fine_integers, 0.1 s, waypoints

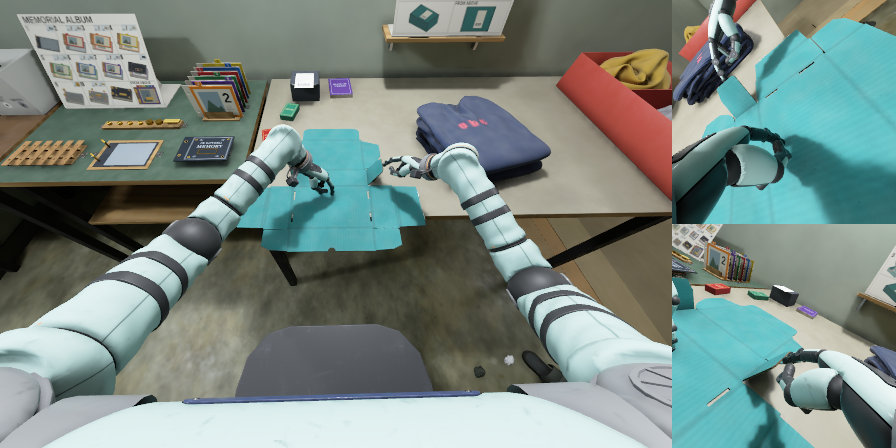R 579 -187 857, 0 39 -92, 99 13 5, 0, tips 28 66 79, 30 97 99, 4 34 54. L 564 49 822, -8 20 -98, -33 92 22, 0, tips 27 -65 79, 23 -92 102, 4 -34 54. Base. Head -1 52. Camera 121 -4 1360, 52 -1 -85, -2 -100 0
57879,-18735,85697,-18589,-21516,-4364,0,2773,6570,7934,2971,9682,9906,438,3388,5373,56359,4901,82161,5351,-30363,-3355,0,2716,-6550,7943,2335,-9166,10194,444,-3363,5373,0,0,0,-226,9053

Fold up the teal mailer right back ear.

58426,-13911,85830,-18707,-22044,-3448,0,2787,6511,7914,3547,9293,10005,432,3390,5433,56306,5076,81040,5289,-30201,-4011,0,2805,-6519,8007,2724,-9642,9996,442,-3365,5365,22,3,-1,-320,9036
